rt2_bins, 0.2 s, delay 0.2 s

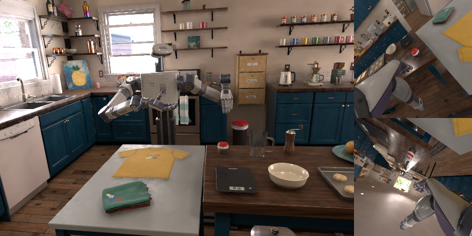R 530 143 1212, 18 79 59, -11 61 -78, 96, tips 15 -12 123, 21 106 124, 4 106 125, -13 107 122, -28 104 102. L 314 479 1087, 0 0 -100, -100 0 0, 96, tips 15 12 123, 21 -106 124, 4 -106 125, -13 -107 122, -28 -104 102. Base. Camera 1918 366 1481, -96 -12 -27, -12 99 -4

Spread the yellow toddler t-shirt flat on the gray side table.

0 163 98 121 185 210 120 0 128 128 128 128 128 128 128 128 128 128 128 128 128 128 128 128 128 128 128 128 128 0 128 128 128 128 128 128 128 128 128 128 128 128 128 128 128 128 128 128
